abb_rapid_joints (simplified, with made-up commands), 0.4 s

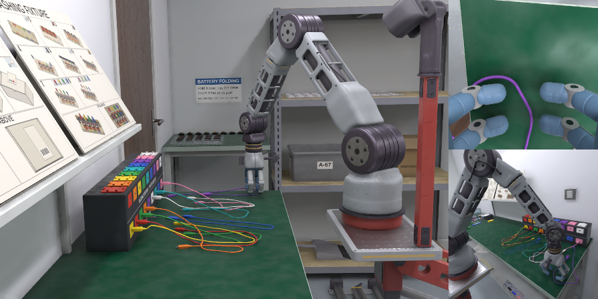R joints 55 36 111 1 33 -150, 586 -425 9, 1 0 -100, -7 100 0, 31, tips 18 -24 131, 18 24 131, -18 24 131, -18 -24 131. Torso joints 403. Base. Camera 656 1373 476, 2 -99 -17, -100 -1 -2
MoveAbsJ [54.8,36.0,110.7,0.7,33.3,-149.5], v10, fine, tool0;
g_MoveTo 31.4;
Set_thumb [18.4,-23.6,130.6];
Set_index [18.4,23.8,130.9];
Set_middle [-18.4,23.5,130.6];
Set_ring [-18.4,-23.9,130.7];
Set_torso [403.3];
Set_base [0.0,0.0,0.0];

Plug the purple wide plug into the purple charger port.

MoveAbsJ [51.6,33.4,106.2,0.5,40.4,-148.4], v150, fine, tool0;
g_MoveTo 31.6;
Set_thumb [18.1,-23.5,131.1];
Set_index [18.4,24.7,130.2];
Set_middle [-18.4,23.2,130.5];
Set_ring [-18.4,-24.1,130.8];
